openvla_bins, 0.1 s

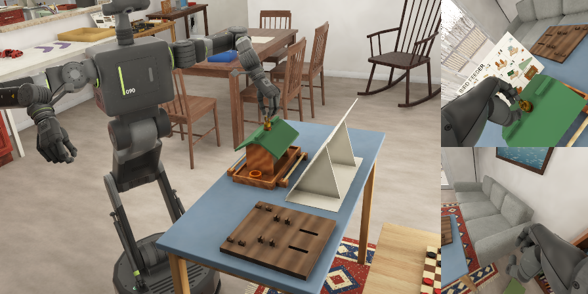R -414 38 1168, 48 79 38, 15 36 -92, 11, tips 18 29 107, 18 65 108, 7 44 74, -10 40 66, -21 39 60. L 186 -136 1639, 7 89 45, -66 -29 69, 16, tips 15 -31 124, 24 -63 125, 6 -62 125, -10 -40 66, -21 -39 60. Base. Camera 860, -8 -89 -44

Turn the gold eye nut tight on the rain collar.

128 128 128 128 128 128 30 128 128 128 128 128 128 128 128 128 128 128 128 128 128 128 128 128 128 125 93 111 42 128 128 128 128 128 128 128 128 128 128 128 128 128 128 128 128 128 128
